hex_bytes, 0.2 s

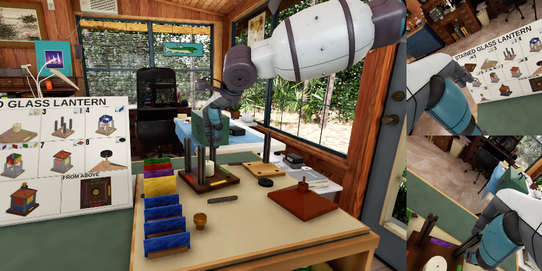R 32 188 656, -1 100 6, -31 -6 95, 14, tips 21 34 153, 23 82 155, 9 53 88. L -364 -36 259, 0 100 0, 57 0 -82, 119, tips 22 14 152, 30 -130 154, 6 -130 154. Base. Camera 311, 0 26 97, 100 0 0

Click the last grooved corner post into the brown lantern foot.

7D78096E58007FF80DE328008008008008008008007FB813800800800800800800000800800800800800800800800800800800800
